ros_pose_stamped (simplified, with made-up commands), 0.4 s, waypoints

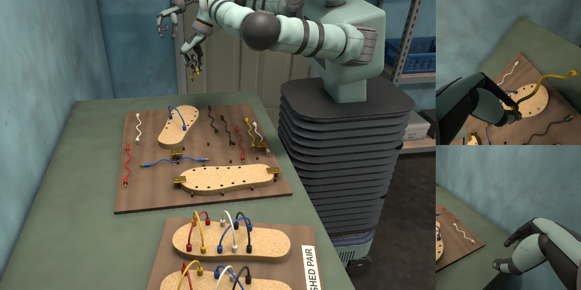R 616 -176 223, 2 52 -85, 92 33 23, 16, tips 13 20 105, 13 59 105, 5 36 62. L 532 48 179, -22 7 -97, -97 -16 20, 3, tips 12 -26 105, 14 -44 106, 6 -38 55. Base. Camera 593 1162 632, -10 -82 -56, -99 12 0
right_pose: {position: {x: 0.6158, y: -0.1763, z: 0.2228}, orientation: {x: -0.531, y: -0.802, z: -0.234, w: 0.139}}
right_gripper: {position: 0.0155}
right_thumb: {thumb_x: 0.0125, thumb_y: 0.0196, thumb_z: 0.1048}
right_index: {index_x: 0.0130, index_y: 0.0589, index_z: 0.1051}
right_middle: {middle_x: 0.0053, middle_y: 0.0365, middle_z: 0.0622}
left_pose: {position: {x: 0.5321, y: 0.0482, z: 0.1794}, orientation: {x: 0.754, y: -0.647, z: -0.107, w: 0.043}}
left_gripper: {position: 0.0026}
left_thumb: {thumb_x: 0.0118, thumb_y: -0.0258, thumb_z: 0.1052}
left_index: {index_x: 0.0137, index_y: -0.0444, index_z: 0.1057}
left_middle: {middle_x: 0.0056, middle_y: -0.0377, middle_z: 0.0550}
base: {forward: 0.0000, left: 0.0000, turn_left: 0.000}

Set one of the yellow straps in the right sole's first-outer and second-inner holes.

right_pose: {position: {x: 0.6160, y: -0.1115, z: 0.2234}, orientation: {x: -0.531, y: -0.802, z: -0.235, w: 0.139}}
right_gripper: {position: 0.0156}
right_thumb: {thumb_x: 0.0126, thumb_y: 0.0195, thumb_z: 0.1044}
right_index: {index_x: 0.0129, index_y: 0.0592, index_z: 0.1052}
right_middle: {middle_x: 0.0052, middle_y: 0.0365, middle_z: 0.0627}
left_pose: {position: {x: 0.5315, y: 0.0641, z: 0.2014}, orientation: {x: 0.813, y: -0.565, z: -0.045, w: 0.131}}
left_gripper: {position: 0.0000}
left_thumb: {thumb_x: 0.0128, thumb_y: -0.0378, thumb_z: 0.1021}
left_index: {index_x: 0.0145, index_y: -0.0380, index_z: 0.1034}
left_middle: {middle_x: 0.0056, middle_y: -0.0377, middle_z: 0.0551}
